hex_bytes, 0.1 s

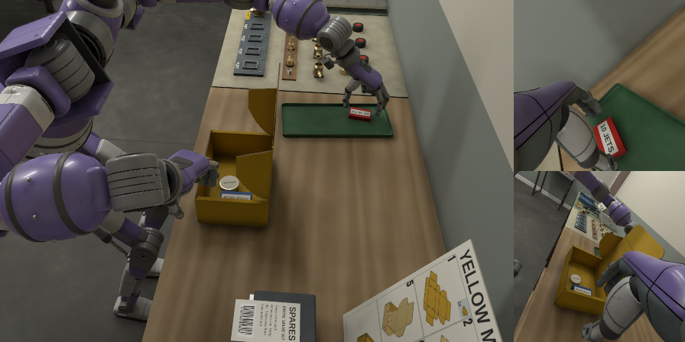R -116 612 542, 7 98 16, 39 -18 90, 62, tips 15 9 124, 21 86 125, 4 85 125, -13 86 121. L 297 774 1018, 0 100 0, -96 0 27, 71, tips 15 -5 125, 24 -92 126, 6 -92 125, -10 -40 65. Base. Camera 813, 1 71 70, 100 -1 0

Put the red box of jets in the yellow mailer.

8008008008008008005AC8008008008008008008008008008008008007FF80984680080080034F800800800800800800800800800800800800800800800
